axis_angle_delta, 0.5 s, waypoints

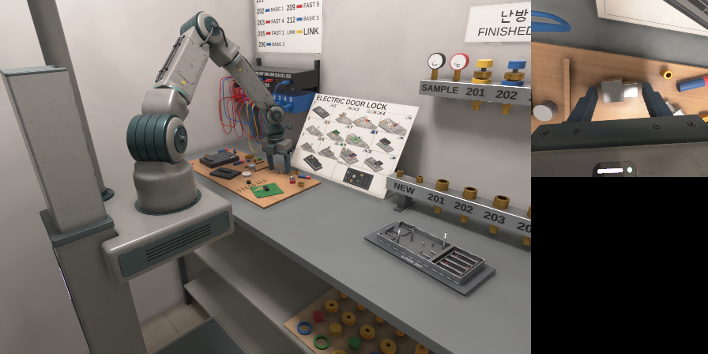R 566 143 29, 13 3 -99, 24 -97 0, 65. Base. Camera -220 -750 511, 57 72 -40, 77 -64 -5

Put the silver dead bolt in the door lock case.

position: 0.0 0.0 0.0; gripper: 4.6
base: 0.0 0.0 0.0
